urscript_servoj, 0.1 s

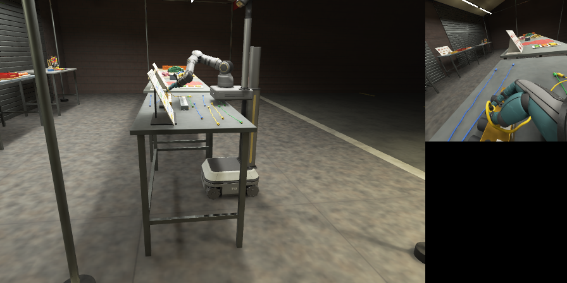R joints -148 -70 -114 116 50 -96 19, 541 62 918, 81 6 -59, 1 -100 -8, 2, tips 9 28 104, 13 48 105, 6 37 52. Torso joints 576. Base. Camera 528 2264 1203, -15 -94 -31, -99 16 2
servoj([-2.5918, -1.2251, -1.9841, 2.0210, 0.8684, -1.6699, 0.3390])
rq_move(247)
set_thumb([0.009, 0.028, 0.104])
set_index([0.013, 0.048, 0.105])
set_middle([0.006, 0.037, 0.052])
set_torso([0.576])
set_base([0.000, 0.000, 0.0000])

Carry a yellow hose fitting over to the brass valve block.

servoj([-2.6385, -1.2315, -2.0369, 2.0149, 0.8183, -1.7170, 0.3781])
rq_move(255)
set_thumb([0.013, 0.042, 0.100])
set_index([0.016, 0.036, 0.100])
